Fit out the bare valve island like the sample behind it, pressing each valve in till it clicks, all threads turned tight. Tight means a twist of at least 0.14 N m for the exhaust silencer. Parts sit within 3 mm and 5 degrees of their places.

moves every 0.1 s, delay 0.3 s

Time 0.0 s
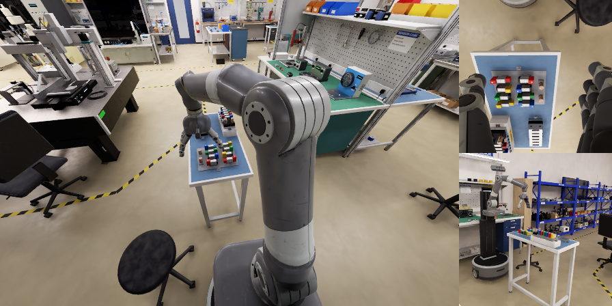C545 R471619384500600500401500486152t500408676i530590678m500590678r470590678e524528303

hold
B500500498
B502500491
B504500482
B505500474
R502500501 B506500466
B508500458
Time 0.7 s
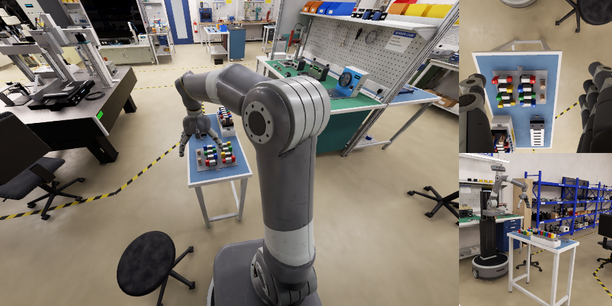C545 R471619384500600500401500486152t500408676i530590678m500590678r470590678e524528303

B510500451
B511499444
B512499438
R501500501 B513499434
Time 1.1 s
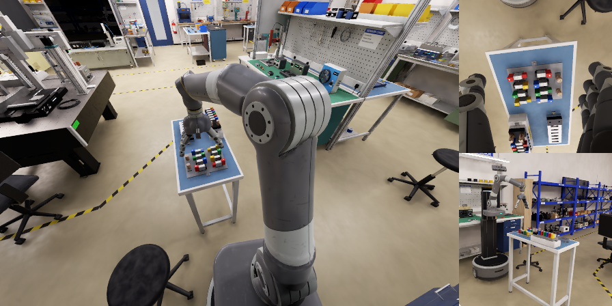C545 R471619384500600500401500486152t500408676i530590678m500590678r470590678e524527304

B514499429
B515499426
B516499423
B516499421
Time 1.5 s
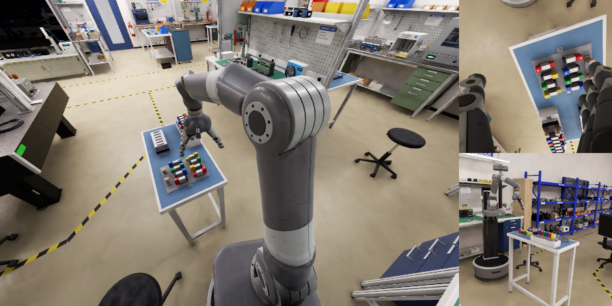C545 R471619384500600500401500486152t500408676i530590678m500590678r470590678e523528302

R501500500 B515499420
B515499421
B516499422
B516499423
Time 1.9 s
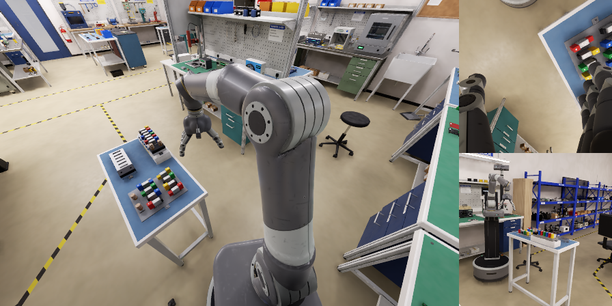C545 R471620384500600500401500486152t500408676i530590678m500590678r470590678e523528302

B514499426
B513499430
B513499435
B512499440
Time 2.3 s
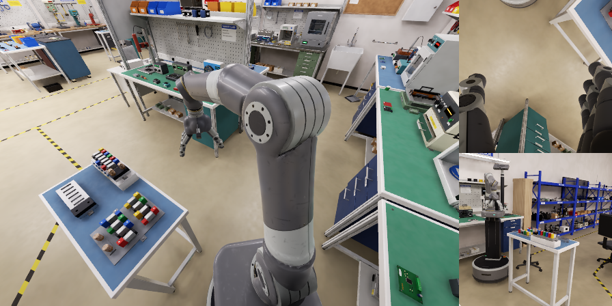C545 R471620384500600500401500486152t500408676i530590678m500590678r470590678e523528302

R499500500 B511499447
B509499454
B508499461
B506499468
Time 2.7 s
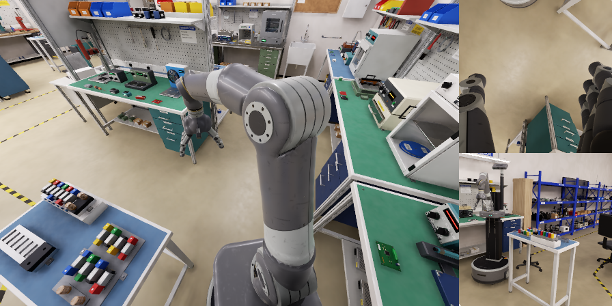C545 R471620384500600500401500486152t500408676i530590678m500590678r470590678e523528302

B505499477
R500500499 B503500485
R499500498 B501500493
B503500499
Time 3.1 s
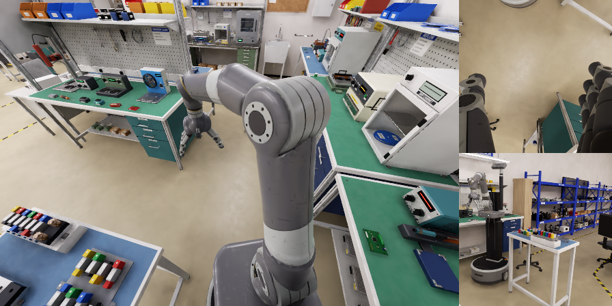C545 R471620384500600500401500486152t500408676i530590678m500590678r470590678e524528303

B509500504
R500500502 B516500509
B523500513
B530500516
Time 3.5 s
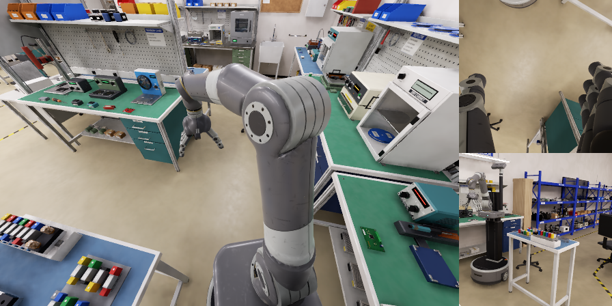C545 R471619384500600500401500486152t500408676i530590678m500590678r470590678e524528303

B536500519
B542501522
R499501500 B548501525
B553501526
